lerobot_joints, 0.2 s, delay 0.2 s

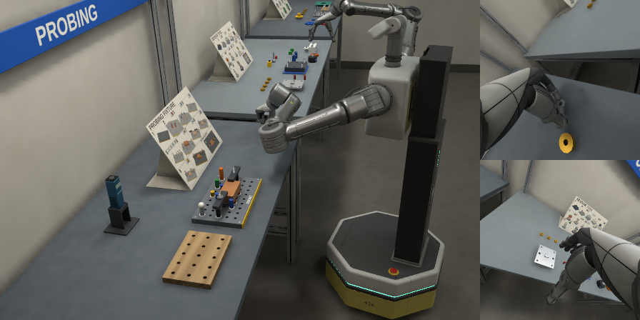R joints 10 110 18 122 98 -72 41, 509 -444 297, 0 0 -100, 100 0 0, 104, tips 9 -10 133, 25 112 135, 7 113 135, -11 113 131. L joints 59 53 -64 129 42 -76 65, 587 95 14, 0 0 -100, -92 39 0, 6, tips 17 -35 122, 19 -68 123, 7 -47 72, -11 -44 63. Torso joints 584. Base. Camera -311 1986 1000, 43 -76 -48, -89 -46 -5
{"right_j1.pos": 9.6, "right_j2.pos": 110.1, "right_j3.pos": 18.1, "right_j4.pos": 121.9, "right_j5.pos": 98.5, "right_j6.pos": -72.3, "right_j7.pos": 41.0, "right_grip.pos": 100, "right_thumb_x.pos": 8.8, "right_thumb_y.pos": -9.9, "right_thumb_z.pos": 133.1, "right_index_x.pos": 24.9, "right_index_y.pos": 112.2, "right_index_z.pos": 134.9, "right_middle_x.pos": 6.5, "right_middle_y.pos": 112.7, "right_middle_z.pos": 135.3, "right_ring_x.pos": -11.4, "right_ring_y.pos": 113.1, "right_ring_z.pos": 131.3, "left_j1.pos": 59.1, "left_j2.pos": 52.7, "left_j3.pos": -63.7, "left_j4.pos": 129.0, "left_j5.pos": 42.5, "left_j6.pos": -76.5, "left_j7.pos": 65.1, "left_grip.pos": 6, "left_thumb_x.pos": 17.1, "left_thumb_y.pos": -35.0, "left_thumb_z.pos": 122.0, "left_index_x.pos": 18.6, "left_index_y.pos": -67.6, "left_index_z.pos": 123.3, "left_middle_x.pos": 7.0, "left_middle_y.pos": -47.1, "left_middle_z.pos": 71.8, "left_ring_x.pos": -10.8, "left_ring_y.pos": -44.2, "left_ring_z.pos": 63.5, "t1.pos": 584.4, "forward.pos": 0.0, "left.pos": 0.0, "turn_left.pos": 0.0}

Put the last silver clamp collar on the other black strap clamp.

{"right_j1.pos": 9.7, "right_j2.pos": 110.1, "right_j3.pos": 18.1, "right_j4.pos": 122.0, "right_j5.pos": 98.4, "right_j6.pos": -72.4, "right_j7.pos": 41.1, "right_grip.pos": 100, "right_thumb_x.pos": 8.8, "right_thumb_y.pos": -9.9, "right_thumb_z.pos": 133.1, "right_index_x.pos": 24.9, "right_index_y.pos": 112.2, "right_index_z.pos": 134.9, "right_middle_x.pos": 6.5, "right_middle_y.pos": 112.7, "right_middle_z.pos": 135.4, "right_ring_x.pos": -11.4, "right_ring_y.pos": 113.0, "right_ring_z.pos": 131.4, "left_j1.pos": 58.3, "left_j2.pos": 62.8, "left_j3.pos": -60.0, "left_j4.pos": 134.6, "left_j5.pos": 47.0, "left_j6.pos": -76.1, "left_j7.pos": 66.7, "left_grip.pos": 0, "left_thumb_x.pos": 17.1, "left_thumb_y.pos": -40.4, "left_thumb_z.pos": 120.6, "left_index_x.pos": 19.5, "left_index_y.pos": -61.9, "left_index_z.pos": 121.2, "left_middle_x.pos": 7.0, "left_middle_y.pos": -47.6, "left_middle_z.pos": 68.6, "left_ring_x.pos": -10.8, "left_ring_y.pos": -44.9, "left_ring_z.pos": 61.1, "t1.pos": 584.7, "forward.pos": -0.1, "left.pos": -0.2, "turn_left.pos": 0.0}
